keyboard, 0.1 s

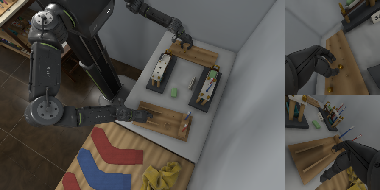R -69 857 236, 0 100 0, 99 0 12, 81, tips 13 -11 103, 20 89 104, 5 89 105, -8 34 56, -18 33 50. L 233 920 751, 0 100 0, -99 0 16, 25, tips 12 -20 104, 20 -58 105, 5 -58 105, -9 -33 56, -18 -33 50. Base. Camera 978, -7 92 40, 100 8 0

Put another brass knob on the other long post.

L> f2 s1 x1
